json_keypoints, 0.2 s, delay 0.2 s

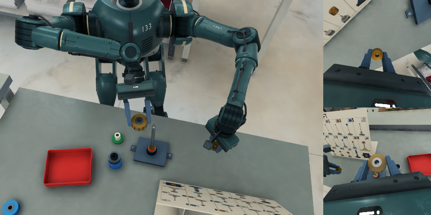R 524 5 259, 77 6 -64, 8 -100 0, 49. L 562 274 114, -1 0 -100, -89 -45 1, 29. Base. Camera 964 -27 1037, -53 12 -84, 11 99 7
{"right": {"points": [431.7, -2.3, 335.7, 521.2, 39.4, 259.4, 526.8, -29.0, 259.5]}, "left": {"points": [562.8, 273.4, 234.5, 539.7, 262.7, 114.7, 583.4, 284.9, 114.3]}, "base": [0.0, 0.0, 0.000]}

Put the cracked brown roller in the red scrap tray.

{"right": {"points": [445.2, -93.1, 296.1, 535.1, -55.6, 219.8, 539.9, -115.8, 219.8]}, "left": {"points": [562.7, 272.9, 235.1, 543.6, 264.3, 115.2, 579.3, 282.4, 114.9]}, "base": [-0.1, 0.0, 0.000]}
